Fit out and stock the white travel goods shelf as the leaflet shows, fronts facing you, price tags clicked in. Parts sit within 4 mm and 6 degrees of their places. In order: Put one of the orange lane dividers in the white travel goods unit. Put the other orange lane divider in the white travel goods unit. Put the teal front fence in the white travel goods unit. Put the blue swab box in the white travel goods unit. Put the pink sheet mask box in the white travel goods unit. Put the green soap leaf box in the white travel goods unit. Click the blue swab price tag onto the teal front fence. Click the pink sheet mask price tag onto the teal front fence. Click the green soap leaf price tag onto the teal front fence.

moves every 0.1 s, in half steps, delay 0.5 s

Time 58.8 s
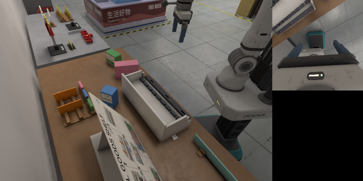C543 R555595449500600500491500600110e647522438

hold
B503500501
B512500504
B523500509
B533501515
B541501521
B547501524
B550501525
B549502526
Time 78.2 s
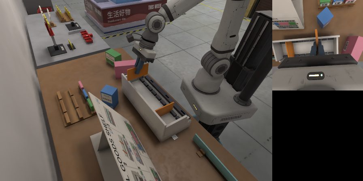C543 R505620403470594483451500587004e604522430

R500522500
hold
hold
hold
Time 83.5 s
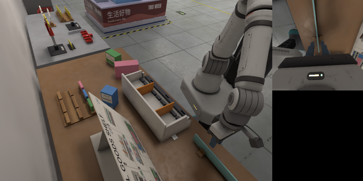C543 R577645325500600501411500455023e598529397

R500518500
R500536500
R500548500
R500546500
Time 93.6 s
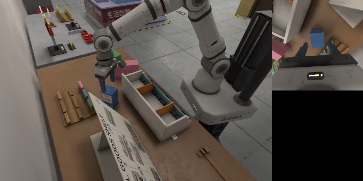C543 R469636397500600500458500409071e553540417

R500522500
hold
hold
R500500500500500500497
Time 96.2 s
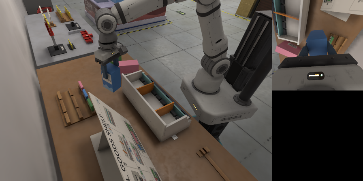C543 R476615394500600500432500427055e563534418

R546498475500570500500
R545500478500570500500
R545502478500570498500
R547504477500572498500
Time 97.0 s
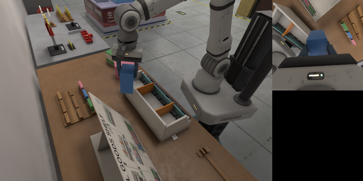C543 R494609384500600501402500519055e578528418

R546502475498570500500
R547502477500572498500
R545502478500572498500
R544502476500572500500
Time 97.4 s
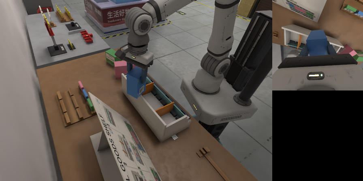C543 R504610379500600501424499564055e584526419

R546502475500570500500
R546502475500570500500
R544504476500572498500
R545502478498572498500
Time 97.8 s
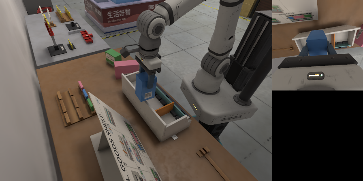C543 R513611374500600500464500593055e590525420

R545502478498572500500
R547502477500570500500
R544504476500570500500
R542514476500566498500
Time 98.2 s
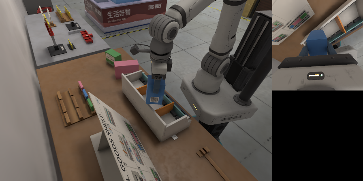C543 R522611369500600501513499599055e594524421

R537524481500560500500
R524534488500538500500
R509534494498516500500
R502524500
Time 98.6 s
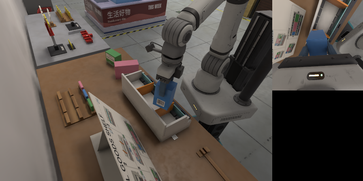C543 R532612364500600500560500580055e598523422

hold
hold
hold
R498520498502500500500
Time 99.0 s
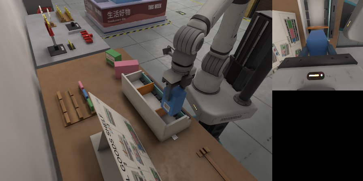C543 R539617360500600500586500551055e599523422

R499544496
R498564498502500498500
R496564503
R499556504
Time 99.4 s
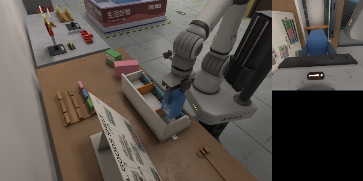C543 R539620360500600499587500550055e599523422

R500542500
R502530500
R500522500
R500512502
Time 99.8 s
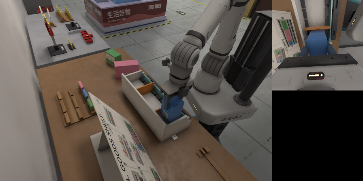C543 R539629360501600500587499550055e596524418

hold
hold
R500504500500500500517
hold
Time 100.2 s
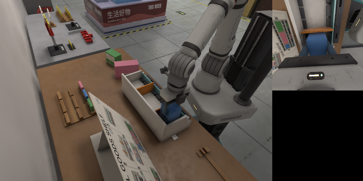C543 R539638360501600500587499550055e592525415

hold
hold
hold
hold
R500484500
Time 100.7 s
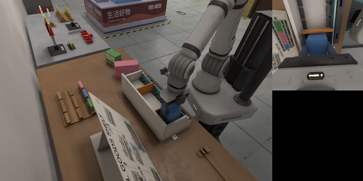C543 R539638360501600500587499550055e592525414

R500456500
R497430507500498500500
R493414516500494500500
R480426538500486500500
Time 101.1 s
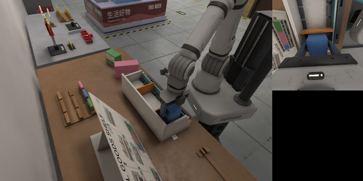C543 R539639360501600500587499550072e591525414

R466454569500476500500
R452486594500468500500
R447506603502464500500
R446516605502462502500
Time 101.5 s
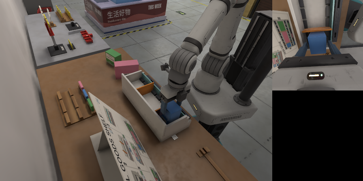C543 R539631361501600500587499550072e594524417

R446520605502462502500
R446520607500464500500
R446520605500464500500
R446520605502462502500
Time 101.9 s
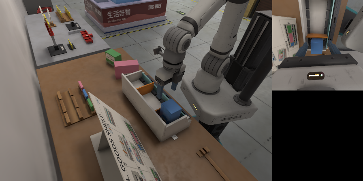C543 R532621373501600500578500562072e599523424

R446520605502462502500
R444520608502462502500
R444522608500462502500
R446520607500462502500
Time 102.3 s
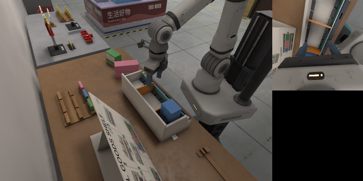C543 R522624395501600500559500581072e598523427

R446520605502462502500
R444520606502462500500
R444520606502462500500
R445520603502464502500
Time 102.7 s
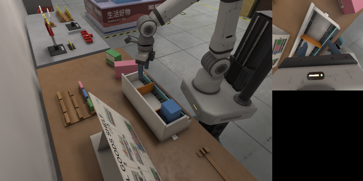C543 R511628416500600500536500593072e591524429

R450518596502466502500
R459520578500472500500
R473522552500482500500
R486520527
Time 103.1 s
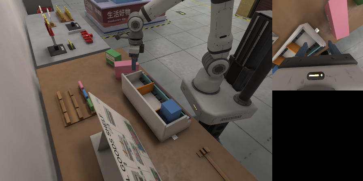C543 R500632438500600500510500600072e581526433

R495510509502496502500
hold
hold
hold
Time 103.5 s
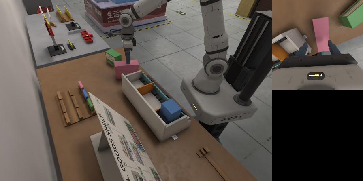C543 R490635457500600500486500599072e569530439

R502522500500502500500
R504544497500502500497
R504558497
R502554500
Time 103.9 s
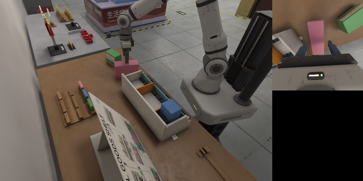C543 R488638460500600500482500598072e567532441

R502548500500500500497
R500538500
R500522500500500500497
R500508500
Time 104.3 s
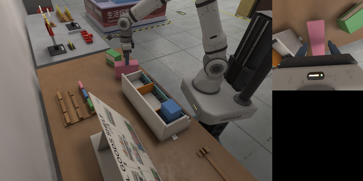C543 R489642460500600500483500599072e565533441

hold
R500500500500500500497
hold
R500498500500500500497
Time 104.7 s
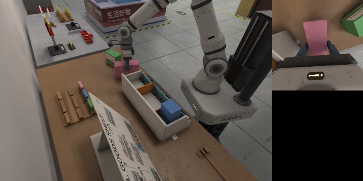C543 R489652460500600500483500599066e560535442

hold
R500500500500500500497
hold
hold
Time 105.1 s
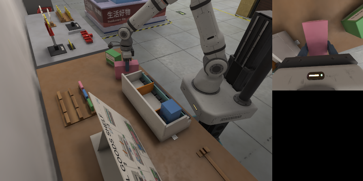C543 R489653460500600500483500599060e559536443

hold
R500472500
R500442500
R500414500
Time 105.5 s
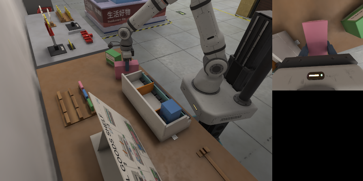C543 R489653460500600500483500599056e559536443

R502404500
R505400493500504500500
R509402484500508500500
R516408465500516500500
R525418447500524500500
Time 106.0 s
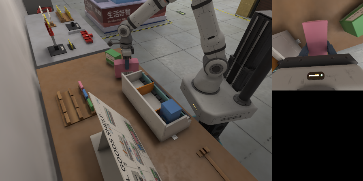C543 R489648460500600500483500599055e562534442

R535438425500536500500
R545460411498544500500
R549484400498548500500
R552498395500550498500
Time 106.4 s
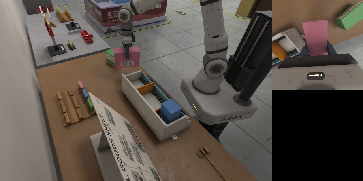C543 R490628458500600500486500599055e572529439

R552506393500552498500
R552510391498552500500
R552510393498552500500
R552510393498552500500
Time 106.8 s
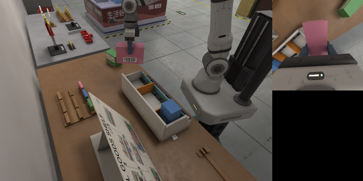C543 R496615444500600500509500600055e584525434

R552510391498552498500
R552510391498550500500
R549510398500548500500
R545510409500544500500
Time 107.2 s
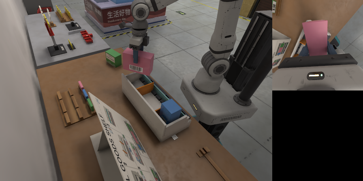C543 R507616423500600501544499590055e594523430

R532518437498530498500
R516524467498516498500
R504520487
hold
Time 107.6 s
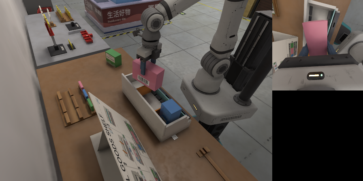C543 R519618398499600501576500565055e599523428

hold
hold
R500522500
R500546500
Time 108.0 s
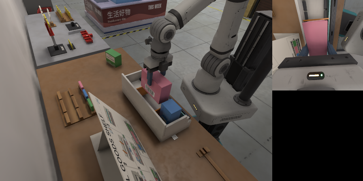C543 R524622387500600501587500550055e598523426

R500564500
R500564500
R500554500
R500540500
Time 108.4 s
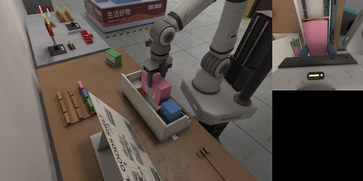C543 R524622387500600500587500550055e598523426

R500528500
R500522500
R500512500
hold
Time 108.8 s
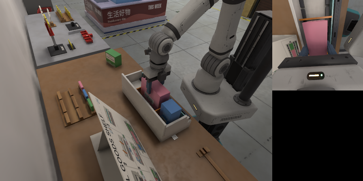C543 R524633386500600500587500550055e593524423

hold
R500502502500500500517
hold
hold
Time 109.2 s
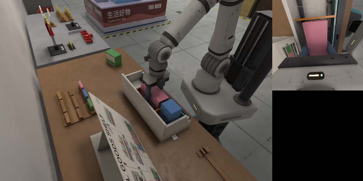C543 R524640386500600500587500550055e589525421

hold
hold
hold
R500484500
R500458500
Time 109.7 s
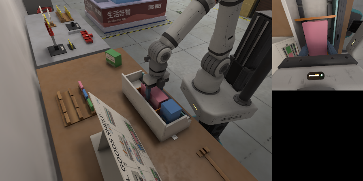C543 R524641387500600500587500550062e589525421

R499430504
R493414516
R478426538500498500500
R463454567500496500500
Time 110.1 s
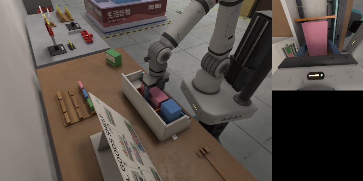C543 R524641387500600500587500550072e589525421

R449486590502494500500
R445506601502494500500
R441516604500494500500
R442520606500494500500
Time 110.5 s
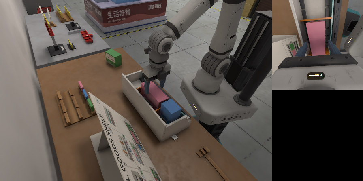C543 R523629388500600500587500550072e595523425

R442520606502492502500
R443520604502492502500
R443520604502492502500
R441520604502494500500
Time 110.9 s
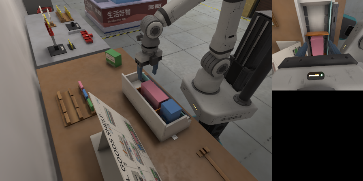C543 R514623404500600500585500553072e595523427

R442518606502494500500
R442518606500494502500
R442520606500492502500
R441520604
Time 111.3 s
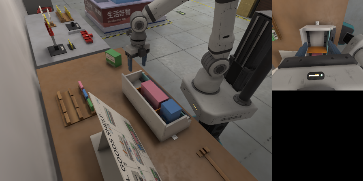C543 R502628428500600500582500557072e583526431

R441520604502494500500
R441518604502492500500
R443518604500492502500
R443520604500494502500
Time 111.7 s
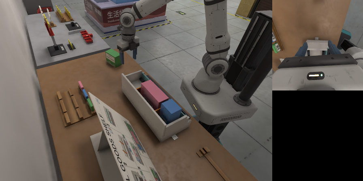C543 R491631447500600500580500561072e573529436

R445518601502494502500
R448516595502494500500
R458518574500494500500
R474522547
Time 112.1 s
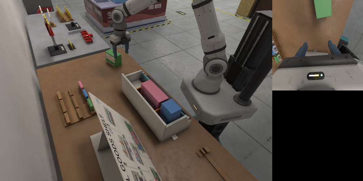C543 R480635468500600500576500565072e560535445

R486518523
hold
hold
hold
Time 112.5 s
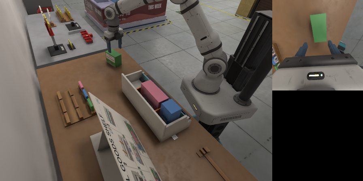C543 R469638489500600500573500568072e549545455

hold
R502522500
R502546502500500500497
R502558502
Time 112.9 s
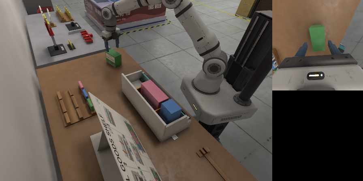C543 R465642496500600500572500569072e544550460

R500554500
R502546500500498500497
R500540500
R498522500500500500497
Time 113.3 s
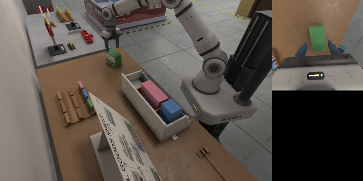C543 R465643496500600500572500569072e544551460

hold
hold
R502500500500500500497
hold
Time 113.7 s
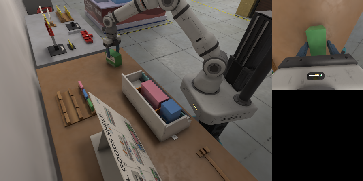C543 R465655496500600500572500570066e541555461

R500500500500500500497
hold
R500500500500500500497
hold
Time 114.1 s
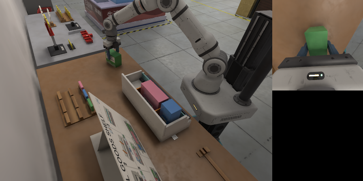C543 R465657496500600500572500569060e540555461

R500498500500500500497
hold
hold
hold
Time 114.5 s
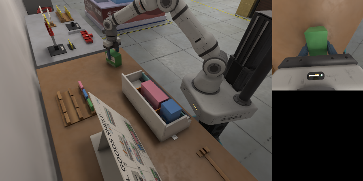C543 R465657496500600500572500569057e540555461

R502472500
R502442500500498500500
R505414493500490502500
R511408480500480500500
R523416459500458500500
R532434441500440500500
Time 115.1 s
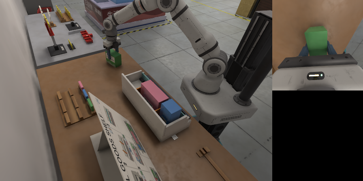C543 R465657496500600500572500569055e540555461

R536456431500428500500
R536472429502426500500
R536480431500426500500
R538480430500426500500
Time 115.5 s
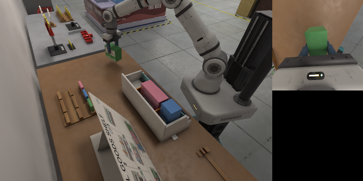C543 R466642494500600500567500574055e545549459

R538480430500426498500
R538480430500426498500
R538480430500426500500
R538480430500426500500
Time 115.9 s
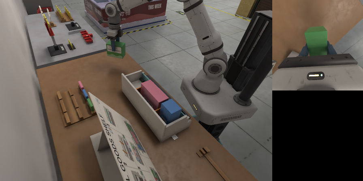C543 R474632479500600501520499598055e557538449

R538480430500426500500
R536482431500428498500
R536480431500428498500
R536480431500426500500
